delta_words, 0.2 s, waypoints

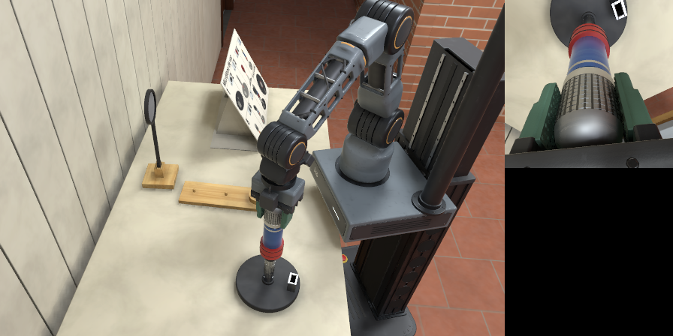R 72 663 598, 0 100 0, 87 0 -50, 46. Base. Camera 1753, 2 66 75, 100 -4 0

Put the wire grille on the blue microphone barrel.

R up 2 tipaway 0 open 11 B500500500
